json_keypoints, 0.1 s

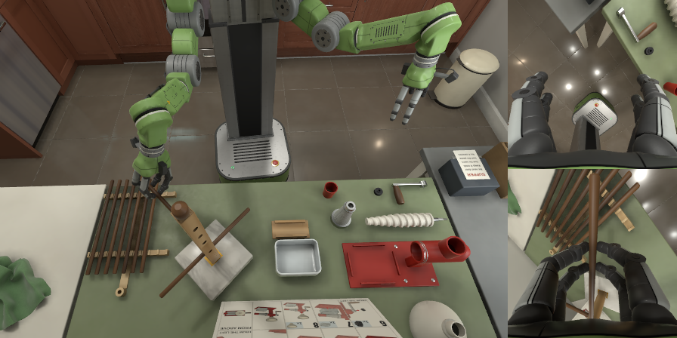R 582 -334 159, 26 -29 -92, -63 68 -39, 7, tips 19 -10 147, 18 13 147, -18 11 147, -18 -12 146. L 402 488 210, 15 13 -98, 71 -71 2, 126, tips 18 74 147, 18 -74 147, -18 -74 147, -18 74 147. Base. Camera 953 -60 854, -50 4 -86, 11 99 -2
{"right": {"points": [550.4, -298.9, 269.9, 590.0, -342.7, 164.5, 573.0, -324.4, 154.0], "thumb": [18.5, -10.4, 147.1], "index": [18.4, 12.7, 147.1], "middle": [-18.4, 11.0, 147.2], "ring": [-18.4, -12.2, 146.5]}, "left": {"points": [383.6, 473.0, 328.0, 453.4, 436.5, 211.6, 350.1, 539.9, 209.1], "thumb": [18.4, 74.0, 146.6], "index": [18.4, -74.1, 146.5], "middle": [-18.4, -74.1, 146.5], "ring": [-18.4, 74.1, 146.5]}, "base": [0.0, 0.0, 0.000]}

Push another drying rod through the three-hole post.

{"right": {"points": [554.3, -295.6, 270.3, 591.8, -337.1, 163.6, 579.2, -323.5, 155.8], "thumb": [18.5, -1.9, 143.7], "index": [18.4, 1.4, 142.6], "middle": [-18.4, -0.4, 142.4], "ring": [-18.4, -2.2, 142.5]}, "left": {"points": [383.7, 473.3, 327.9, 453.5, 436.7, 211.6, 350.3, 540.0, 208.9]}, "base": [0.1, -0.1, 0.000]}
